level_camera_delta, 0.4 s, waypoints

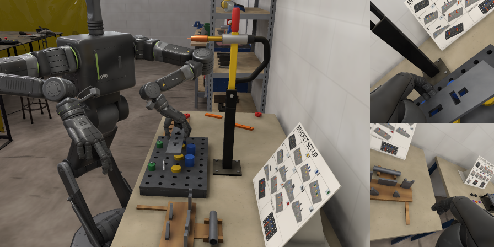R -259 449 787, 0 100 0, 77 0 -64, 96, tips 15 -12 123, 24 105 124, 6 106 125, -10 40 66, -22 39 60. L -35 564 1196, 2 100 0, -100 2 9, 52, tips 15 -14 125, 24 -80 125, 6 -80 125, -10 -43 56, -22 -42 51. Base. Camera 670, 0 39 92, 100 0 0

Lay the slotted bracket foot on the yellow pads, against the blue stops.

R500500500500500500500t500500500i499500500m500500500r500500500l500500500 L504547503500499500485t504457486i498522495m499522493r500500500l501501500 B500500500
